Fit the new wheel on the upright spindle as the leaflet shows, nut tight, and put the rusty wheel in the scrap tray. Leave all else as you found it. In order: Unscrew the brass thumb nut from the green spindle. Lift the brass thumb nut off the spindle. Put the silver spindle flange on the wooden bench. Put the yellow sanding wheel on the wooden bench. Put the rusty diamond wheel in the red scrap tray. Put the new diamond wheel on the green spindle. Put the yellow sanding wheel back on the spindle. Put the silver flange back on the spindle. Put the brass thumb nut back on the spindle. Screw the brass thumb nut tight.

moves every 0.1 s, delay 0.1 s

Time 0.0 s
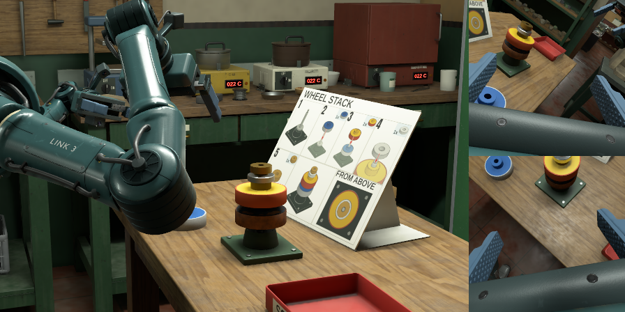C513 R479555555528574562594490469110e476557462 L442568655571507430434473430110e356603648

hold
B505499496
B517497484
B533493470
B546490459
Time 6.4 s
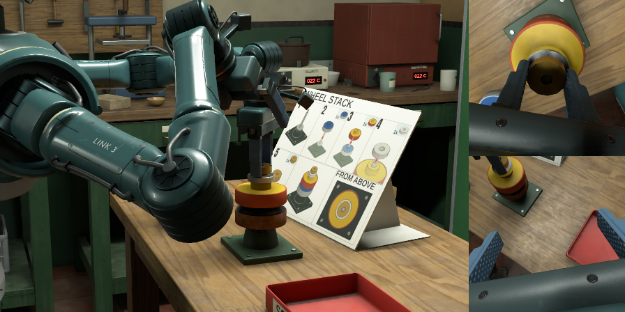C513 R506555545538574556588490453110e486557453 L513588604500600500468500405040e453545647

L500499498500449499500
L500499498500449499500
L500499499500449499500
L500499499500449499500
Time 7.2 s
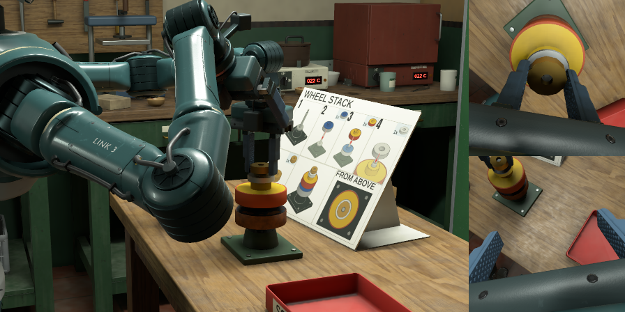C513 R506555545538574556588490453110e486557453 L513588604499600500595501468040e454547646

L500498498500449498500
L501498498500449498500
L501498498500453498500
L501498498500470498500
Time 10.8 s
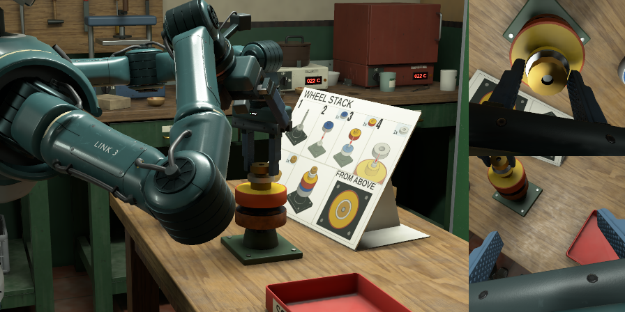C513 R506555545538574556588490453110e487558454 L513588604500600500431500572050e453543647

L500500500500556500500
L500500500501556501500
L500501500501556501500
L500501500500553501500
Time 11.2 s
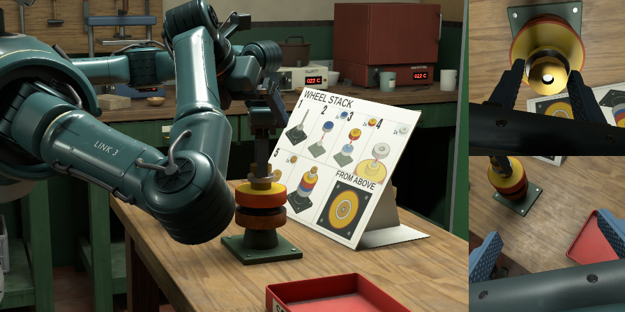C513 R506555545538574556588490453110e487558453 L513588604500600500516500599050e453542647

L500500501500534500500
hold
L500500500500502500500
L500500500500500500460
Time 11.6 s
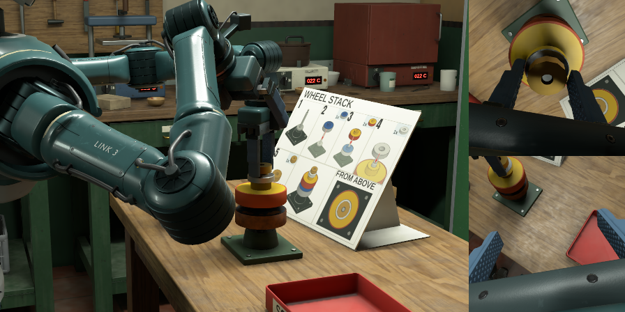C513 R506555545538574556588490453110e487558453 L513588604500600500545500589050e453542648

L500500500500500500460
L500500500500499500460
L500500500500500500460
L500500500500500500500
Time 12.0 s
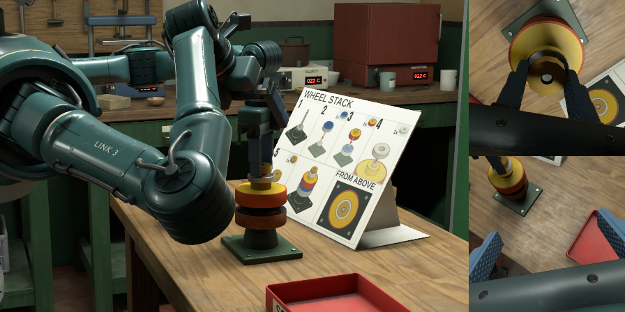C513 R506555545538574556588490453110e487558454 L513588604500600500544500590040e453542648

hold
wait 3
L500500500500477500500
L500500500500454500500
L500500500500445500500
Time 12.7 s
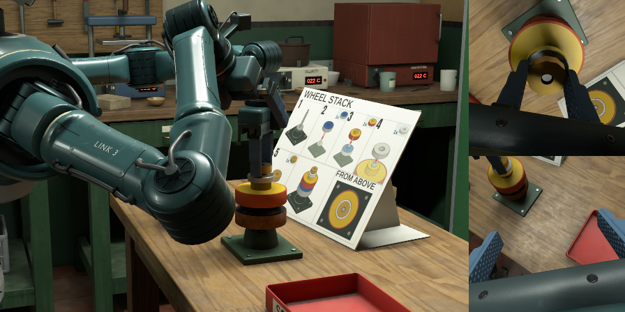C513 R506555545538574556588490453110e487558454 L513588604500600500533500594040e453542648

L500500499500444499500
L500499499500444499500
L500499499500444499500e500506501
L500499499500444499500
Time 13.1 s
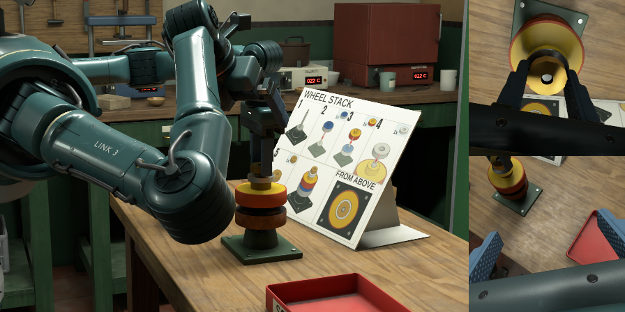C513 R506555545538574556588490453110e487558454 L513588604499600500454500589040e453542647

L500499499500443499500
L500499499500444498500
L500499499500444498500
L500499499500444498500
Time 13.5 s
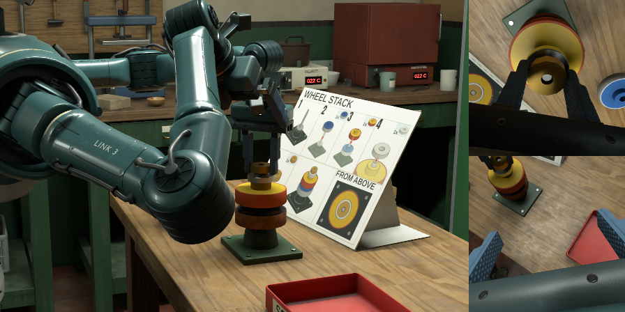C513 R506555545538574556588490453110e487557453 L513588604499600500404499527040e453544647

L500499499500444498500
L500499499500443498500
L500499499500444498500
L500499499501443498500
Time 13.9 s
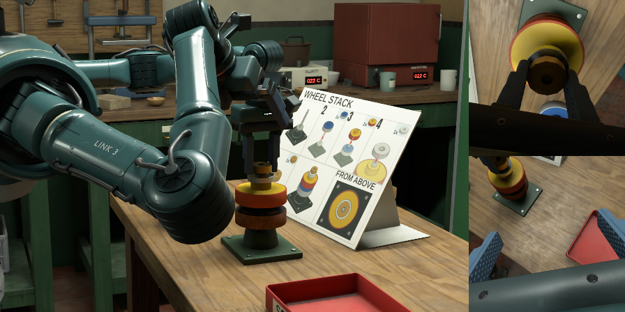C513 R506555545538574556588490453110e487557453 L513588604499600499421498439040e453545647

L501499499501444498500
L501499499501444498500
L501498499501444498500
L501498499501443498500
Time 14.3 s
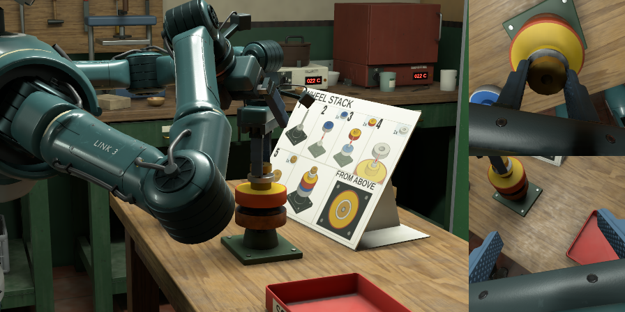C513 R506555545538574556588490453110e487557453 L513588604499600499480499402040e453545647

L501498500501444499500
L501498500501444499500
L501498500501443499500
L501498500501444499500
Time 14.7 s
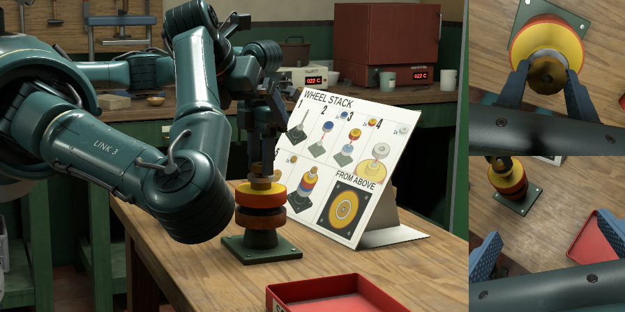C513 R506555545538574556588490453110e487557453 L513588604500600499566499425040e453546647

L500498500501444499500
L500498500501443499500
L500498500501443500500
L500498500500443500500
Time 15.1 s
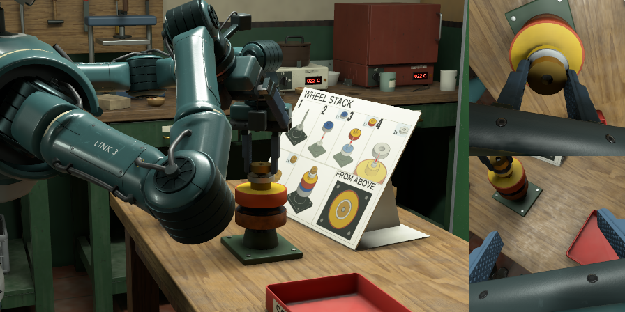C513 R506555545538574556588490453110e487557453 L513588604500600499600500498040e453547647

L500498500500448499500
L500498500501466500500
hold
hold
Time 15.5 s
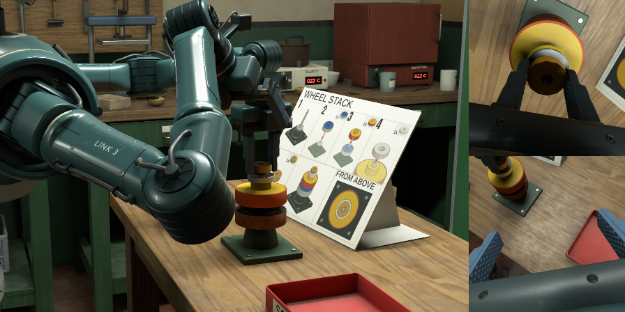C513 R506555545538574556588490453110e487557453 L513588604500600500584501554040e454548647

hold
L500498500500500499510
hold
hold
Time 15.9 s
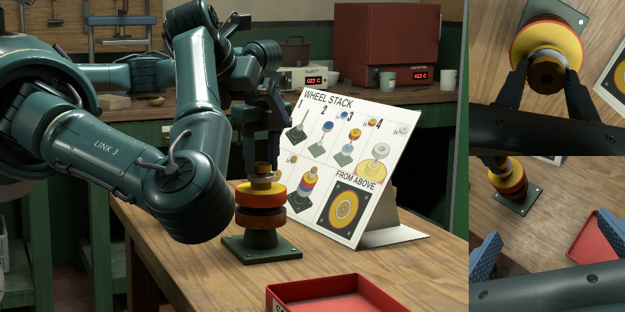C513 R506555545538574556588490453110e487557453 L513587604500600499583500556050e453548647

hold
L500501500501512501500
L500500500501534501500
L500500500500550501500
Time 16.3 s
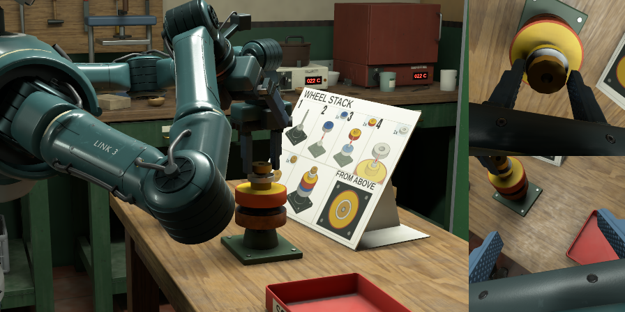C513 R506555545538574556588490453110e487557453 L513587604500600500593500536050e454547646

L500501500500556500500
L500501500500556500500
L500500500500557500500
L500500500500556501500
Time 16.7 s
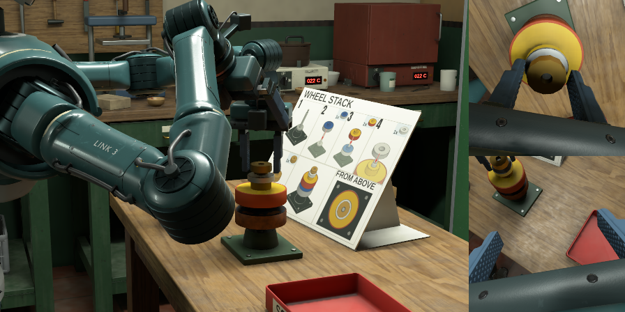C513 R506555545538574556588490453110e487557453 L513587604500600500594500466050e453546647

L500500500501556501500
L500500500501556500500
L500500500500556500500
L499500500500556501500
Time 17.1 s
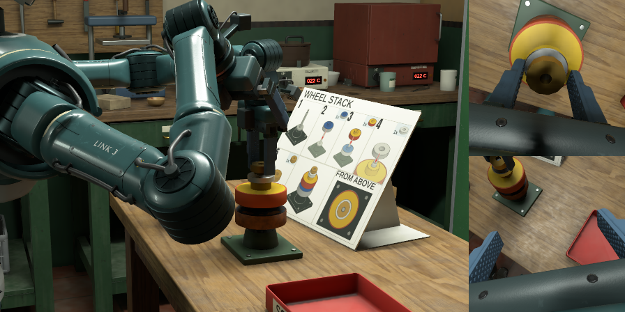C513 R506555545538574556588490453110e487557453 L513587604500600500529500404050e453545647

L500500500500556501500
L500500500500557500500
L500500500500556500500
L500500500500556501500
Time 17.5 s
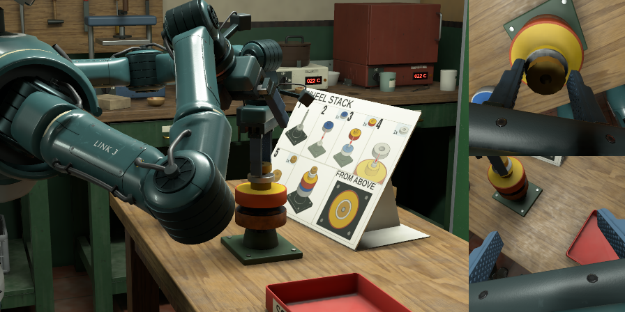C513 R506555545538574556588490453110e487557453 L513587604500600500459500409050e453544647

L500500500500556501500
L500500500500556500500
L500500501500557500500
L500500501501557501500
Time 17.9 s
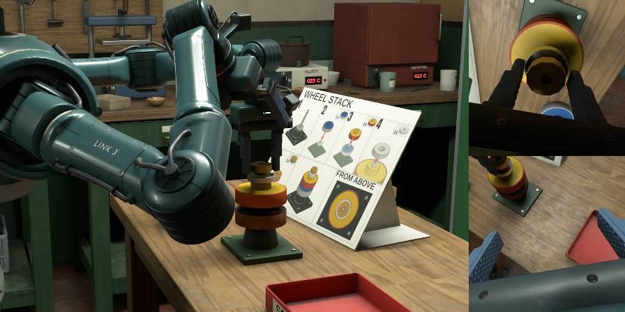C513 R506555545538574556588490453110e487557453 L513587604500600500402500478050e453543648

L500501500501556501500
L500501499500556501500e500503500
L500500500500556500500
L500500500500556500500
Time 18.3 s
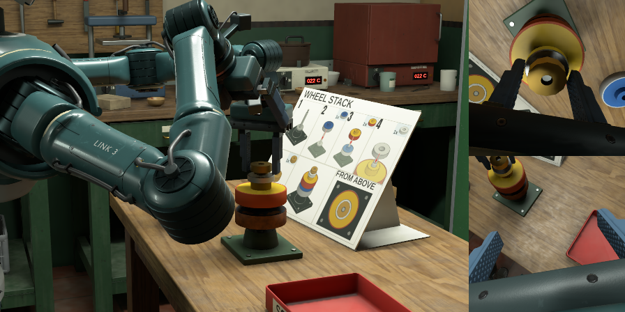C513 R506555545538574556588490453110e487557453 L513587604500600500417500556050e453543647

L500500500500556501500
L500500500500556501500
L500500500500556501500
L500500500501557500500
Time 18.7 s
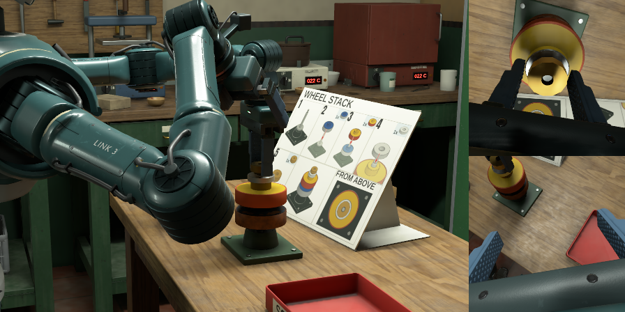C513 R506555545538574556588490453110e487557453 L513587604500600500475500597050e453543648

L500500500501557500500
L500500500500544500500
L500500500500522501500
hold
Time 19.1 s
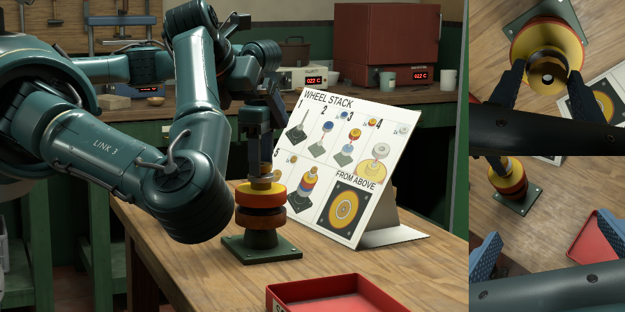C513 R506555545538574556588490453110e487557453 L513587604500600500543500590050e453542648

L500500500
L500500500500499500460
L500500500500500500460
L500500500500500500460
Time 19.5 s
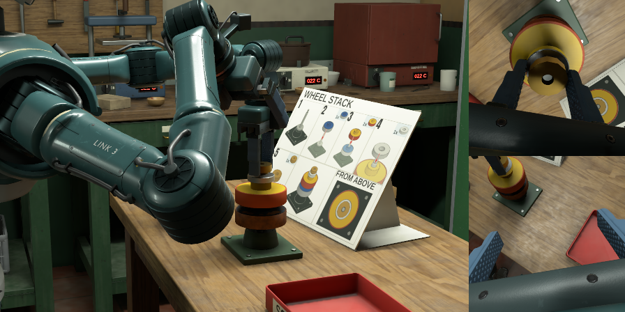C513 R506555545538574556588490453110e487557453 L513587604500600500544500590040e453542647

L500500500500500500490
L500500500500500500490
L500500500500500500490
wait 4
L500500500500477499500
L500500500500454499500
L500500500500444499500
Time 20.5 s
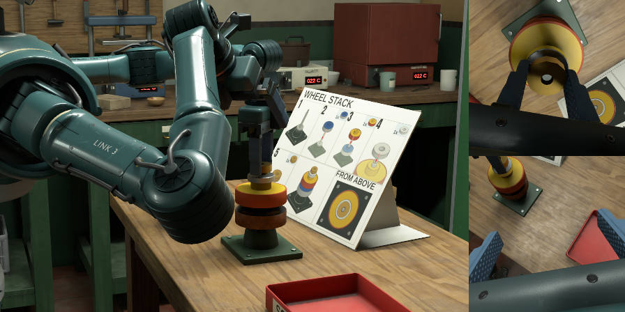C513 R506555545538574556588490453110e487557453 L513587604500600500524500597040e453542647

L500500500500444499500
L500500500500444499500
L500500500500444498500
L500500500500444498500
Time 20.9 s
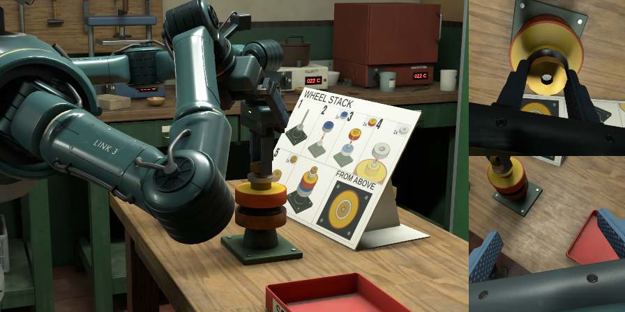C513 R506555545538574556588490453110e487557453 L513587604499600500445500584040e453542647

L500500500500444499500
L500499500500444499500
L500499500500444499500e501505500
L500499500500443498500
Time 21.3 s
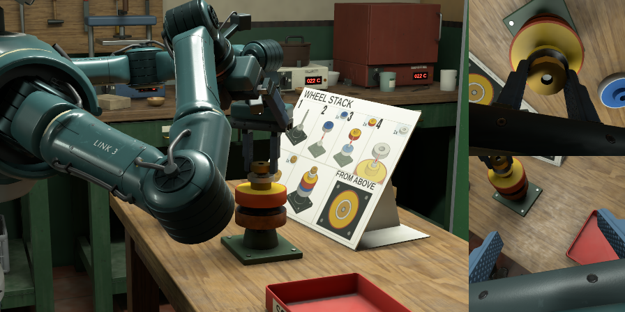C513 R506555545538574556588490453110e487557453 L513587604499600500404499527040e453543647

L500499500500443498500
L500499500500444498500
L500499500501444498500
L500499500501444498500
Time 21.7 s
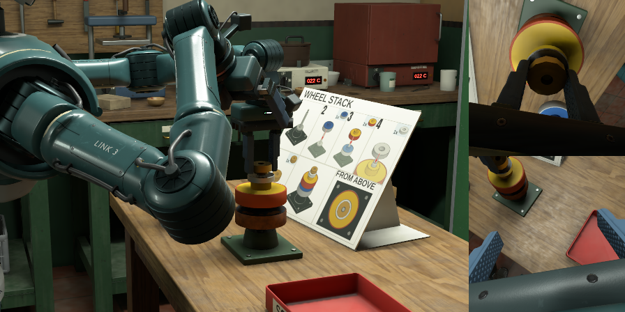C513 R506555545538574556588490453110e487557453 L513587604499600499421499439040e453544647

L500499500501444498500
L500499500501443498500
L500499500501443499500
L500499500501444499500
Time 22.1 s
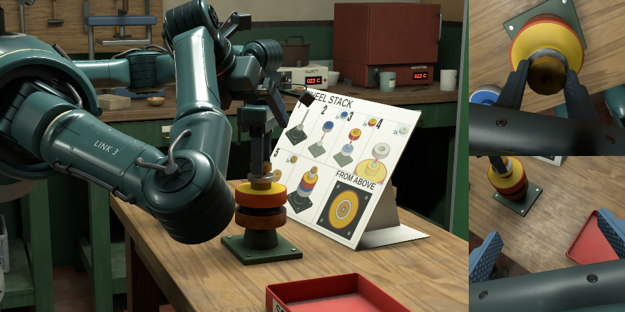C513 R506555545538574556588490453110e487557453 L513587604499600499481499402040e453545647

L500499500501444499500
L500499500501444499500
L500498500501443499500
L500498500501443499500
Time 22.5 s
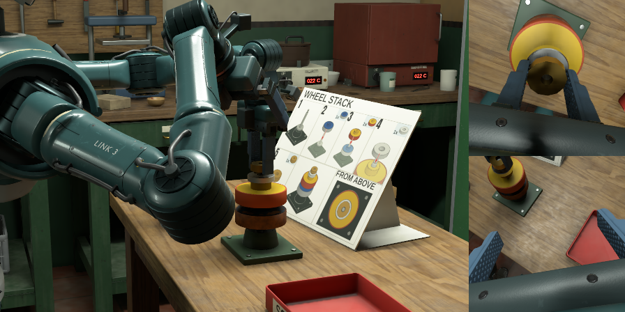C513 R506555545538574556588490453110e487557453 L513587604500600499566499425040e453546647

L500498500501444500500
L500498500500444500500
L500498500500444499500
L500498500500443499500
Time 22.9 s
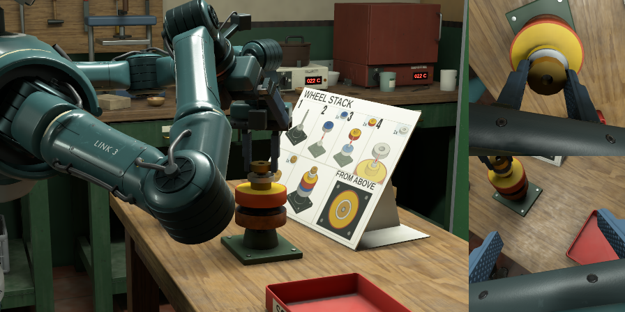C513 R506555545538574556588490453110e487557453 L513587604500600499600500497040e453546647

L500498500500447499500
L500498500500466499500
hold
hold
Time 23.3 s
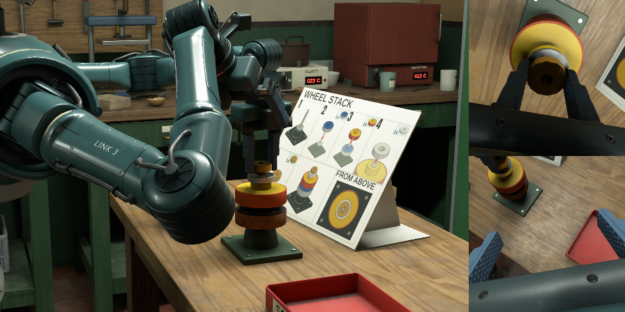C513 R506555545538574556588490453110e487557453 L513587604500600500583501555040e454547647

hold
L500498500501500499510
hold
L500499499500500500500
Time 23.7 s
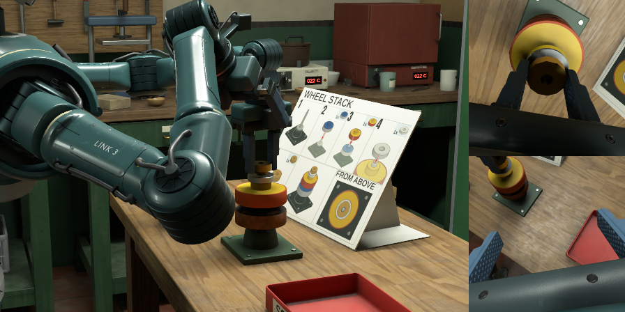C513 R506555545538574556588490453110e487557453 L513587604500600500583500556044e454547647

L500501500
L500501500500512500500
L500501500500534500500
L500500500500550500500
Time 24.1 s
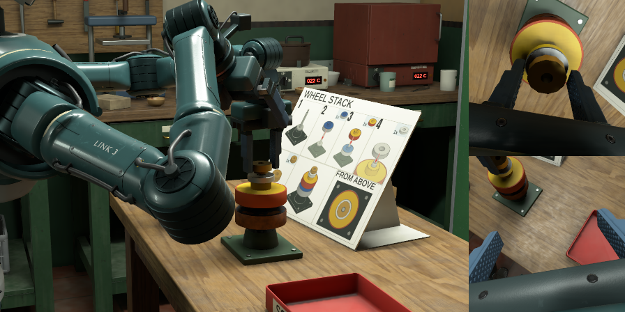C513 R506555545538574556588490453110e487557453 L513587604500600500586500550050e454547647

L500500500500556501500
L500500500501557501500
L500500500501557500500
L500500500500556500500
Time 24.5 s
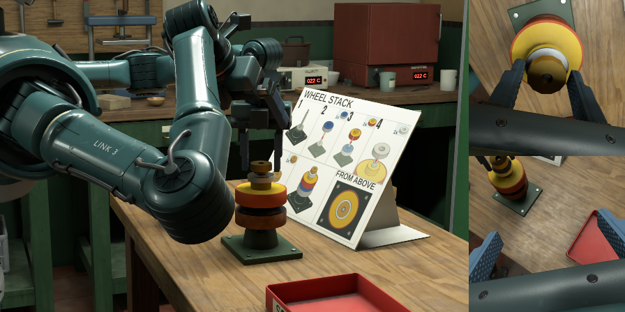C513 R506555545538574556588490453110e487557453 L513587604500600500597500476050e454545647

L500500500500556501500
L500501500500556501500
L500501500500556500500
L500500501500556500500
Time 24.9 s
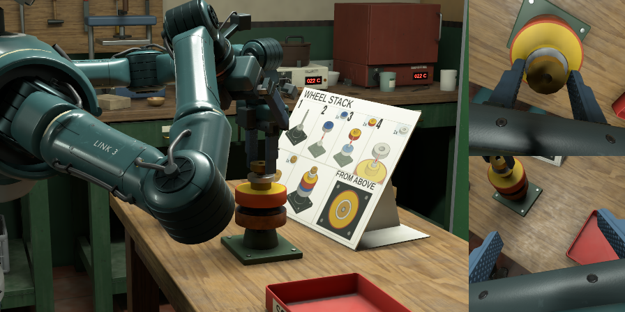C513 R506555545538574556588490453110e487557453 L513587604500600500539500408050e453544647

L500500500500556500500
L500500500500556501500
L500500500500556501500
L500500500500556500500
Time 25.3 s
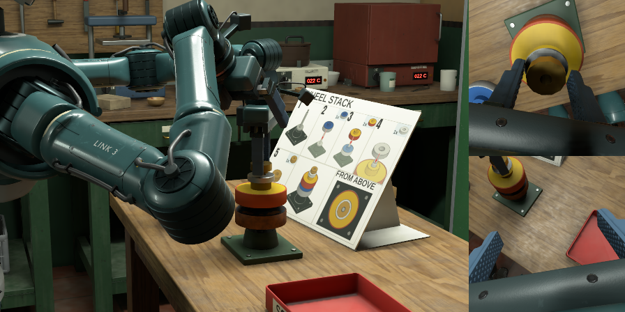C513 R506555545538574556588490453110e487557453 L513587604500600500459500409050e453543647

L500500500500557500500e500502501
L500500500501556500500
L500500500501556501500
L500500500500557501500
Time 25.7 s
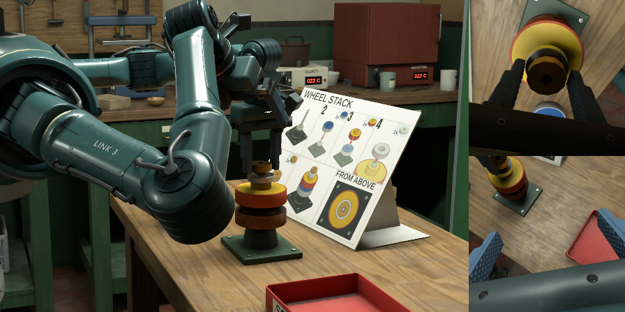C513 R506555545538574556588490453110e487557453 L513587604500600500409500458050e453544647

L500500500500557501500
L500500500500556500500
L500500500500556500500
L500501501500556501500
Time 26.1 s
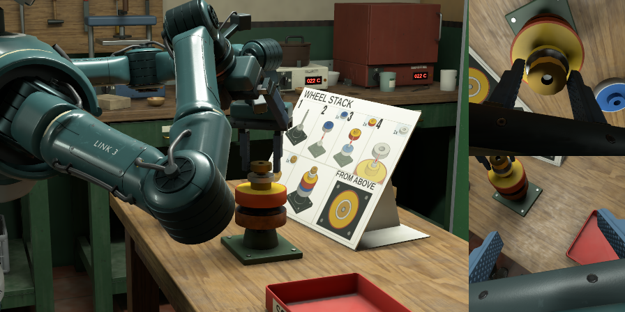C513 R506555545538574556588490453110e487557453 L513587604500600500408500538050e453543647

L500501500501556501500
L500500500501556501500
L500500500500556500500
L500500500500557501500
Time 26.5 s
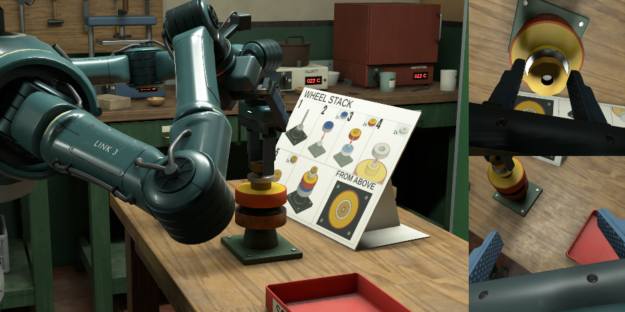C513 R506555545538574556588490453110e487557453 L513587604500600500475500597050e453542648

L500500500500557501500
L500500500500544500500
L500500500500522500500
hold
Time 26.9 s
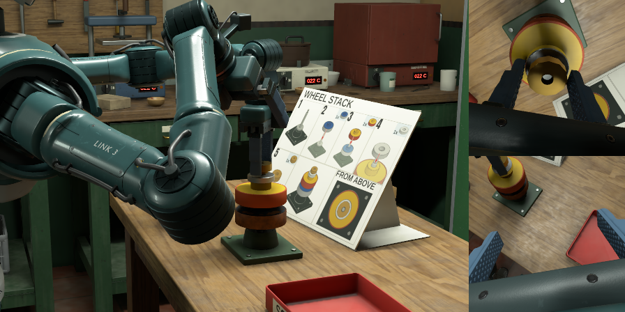C513 R506555545538574556588490453110e487557453 L513587604500600500540500592050e453542648

hold
L500500500500499500460
L500500500500500500460
L500500500500500500460
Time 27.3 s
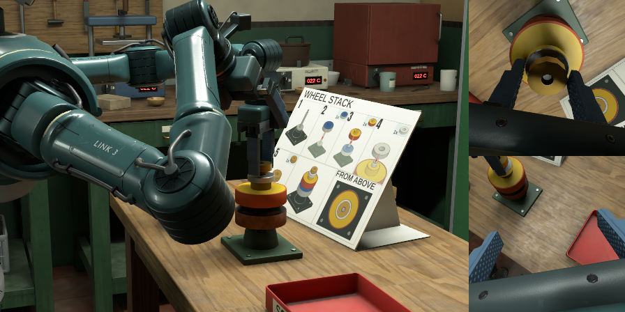C513 R506555545538574556588490453110e487557453 L513587604500600500544500590044e453542648

L500500500500500500460
hold
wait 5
L500500500500477500500
L500500500500454500500
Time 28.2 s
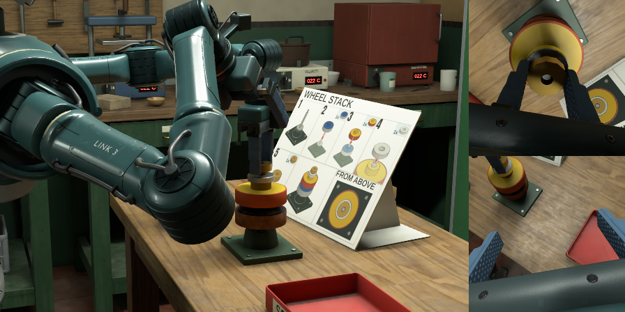C513 R506555545538574556588490453110e487557453 L513587604500600500545500590040e453542648

L500500500500444499500
L500500500500444499500
L500500500500444499500e500503500
L500499500500444499500
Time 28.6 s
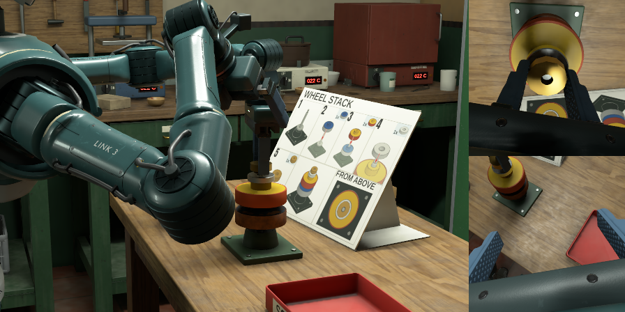C513 R506555545538574556588490453110e487558453 L513587604499600500464500593040e453542647

L500499500500443499500
L500499500500444498500
L500499500500444498500
L500499500500444499500
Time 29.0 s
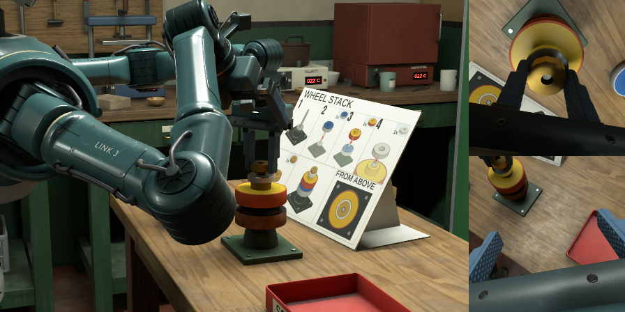C513 R506555545538574556588490453110e487558454 L513587604499600500407499537040e453543647

L500499499500444499500
L500499500500444498500
L500499500501443498500
L500499500501444498500
